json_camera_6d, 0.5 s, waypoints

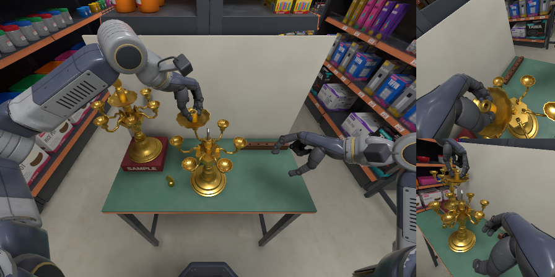R 213 63 462, -53 62 58, -40 -78 48, 56, tips 15 12 124, 24 82 125, 7 83 126, -10 41 66, -21 39 60. L -43 -73 483, 17 74 65, -50 63 -59, 17, tips 15 -29 124, 24 -60 125, 7 -62 126, -10 -42 56, -22 -42 51. Base. Head 0 47. Camera 671, 0 -68 -73
{"right": {"position": [0.213, 0.063, 0.462], "rotation": [-0.753, -0.023, -0.658, -0.395, -0.784, 0.480], "gripper": 0.056, "thumb": [0.015, 0.012, 0.124], "index": [0.024, 0.082, 0.125], "middle": [0.007, 0.083, 0.126], "ring": [-0.010, 0.041, 0.066], "little": [-0.021, 0.039, 0.060]}, "left": {"position": [-0.043, -0.073, 0.483], "rotation": [0.850, 0.226, -0.477, -0.500, 0.633, -0.592], "gripper": 0.017, "thumb": [0.015, -0.029, 0.124], "index": [0.024, -0.060, 0.125], "middle": [0.007, -0.062, 0.126], "ring": [-0.010, -0.042, 0.056], "little": [-0.022, -0.042, 0.051]}, "base": [0.000, 0.000, 0.000], "head": [-0.001, 0.819]}

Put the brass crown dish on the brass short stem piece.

{"right": {"position": [0.214, 0.063, 0.462], "rotation": [-0.754, -0.021, -0.656, -0.395, -0.784, 0.479], "gripper": 0.056, "thumb": [0.015, 0.011, 0.124], "index": [0.024, 0.082, 0.125], "middle": [0.007, 0.083, 0.126], "ring": [-0.010, 0.041, 0.065], "little": [-0.022, 0.039, 0.060]}, "left": {"position": [-0.002, -0.061, 0.481], "rotation": [0.856, 0.253, -0.451, -0.499, 0.630, -0.595], "gripper": 0.003, "thumb": [0.018, -0.053, 0.115], "index": [0.022, -0.048, 0.121], "middle": [0.006, -0.049, 0.120], "ring": [-0.009, -0.041, 0.057], "little": [-0.021, -0.041, 0.052]}, "base": [0.000, 0.000, 0.000], "head": [-0.006, 0.821]}
